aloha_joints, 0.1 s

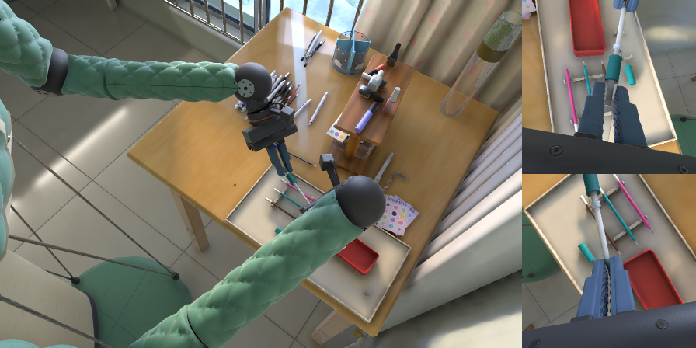R joints 10 4 -17 103 32 -108 102, 635 -39 910, -11 39 -91, 97 26 0, 5. L joints 2 23 -23 111 55 -71 131, 605 78 904, 18 -68 -71, -97 -25 0, 11. Torso joints 934. Base. Camera 417 -333 1682, 15 46 -87, 96 -28 2
[0.033, 0.409, -0.396, 1.935, 0.968, -1.235, 2.293, 0.10, 0.170, 0.074, -0.295, 1.803, 0.565, -1.880, 1.783, 0.04, 0.934, 0.000, 0.000, 0.000]

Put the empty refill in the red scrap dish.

[0.034, 0.409, -0.396, 1.935, 0.967, -1.236, 2.294, 0.00, 0.210, 0.207, -0.342, 1.793, 0.706, -1.828, 1.835, 0.04, 0.933, 0.000, 0.000, 0.000]
